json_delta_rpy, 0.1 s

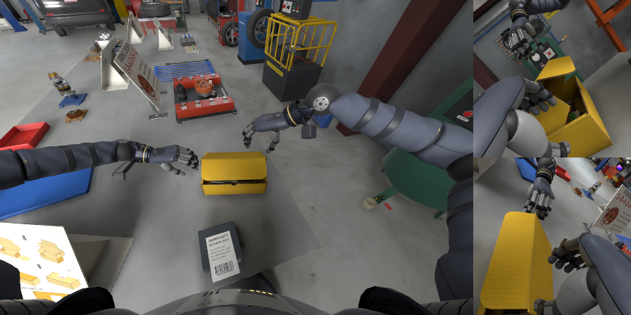R 498 -73 1039, 4 14 -99, 28 95 14, 54, tips 15 12 125, 21 82 126, 4 81 126, -12 82 122, -28 84 109. L 483 180 930, 2 -58 -82, -2 82 -58, 54, tips 15 -12 125, 21 -81 125, 4 -81 126, -13 -82 122, -27 -84 109. Base. Head 0 49. Camera 129 -2 1410, 66 0 -76, 0 -100 0

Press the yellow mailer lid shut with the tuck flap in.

{"right": {"position": {"x": -1.1, "y": 5.2, "z": -0.7}, "rotation": {"roll": -0.1, "pitch": 0.1, "yaw": -3.9}, "grip": 0.56}, "left": {"position": {"x": 0.1, "y": -3.0, "z": -12.3}}}
